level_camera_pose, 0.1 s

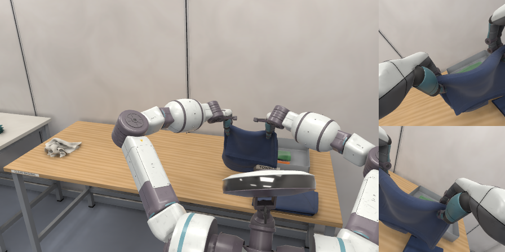R 390 708 1522, -1 94 35, 26 -33 91, 5, tips 23 45 153, 30 70 154, 6 71 154. L 192 704 1574, 20 93 30, -26 35 -90, 0, tips 20 -42 155, 30 -63 155, 6 -62 154. Base. Camera 1799, -1 40 92, 100 2 0
R597677630499594535526467591005t500500500i500500500m500500500 L548676644520593530474535410000t500500500i500500500m500500500 B500500500

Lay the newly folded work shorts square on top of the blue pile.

R597677630499594535526467591000t501517494i499489496m500496498 L548676643521593530474535410001t503472491i499513494m500505497 B502471500
